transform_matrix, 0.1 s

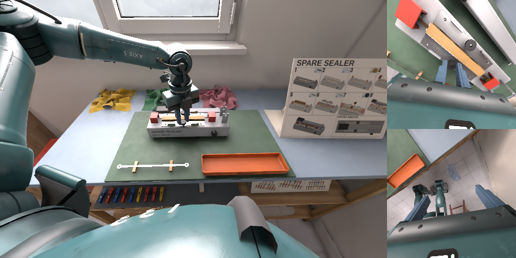R 337 -341 305, 0 1 -100, 0 -100 -1, 110. L 465 182 96, 1 0 -100, 74 -68 0, 21. Base. Head 18 45. Camera 107 25 436, 67 22 -71, 31 -95 0
right matrix: 1.000 0.000 -0.001 0.337 0.000 -1.000 0.006 -0.341 -0.001 -0.006 -1.000 0.305; gripper: 0.110
left matrix: 0.677 0.736 0.009 0.465 0.736 -0.677 0.003 0.182 0.008 0.005 -1.000 0.096; gripper: 0.021
base: 0.000 0.000 0.000
head: 0.313 0.784

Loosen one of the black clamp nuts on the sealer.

left matrix: 0.340 0.941 0.010 0.464 0.941 -0.340 0.003 0.182 0.006 0.008 -1.000 0.096; gripper: 0.000
head: 0.312 0.783
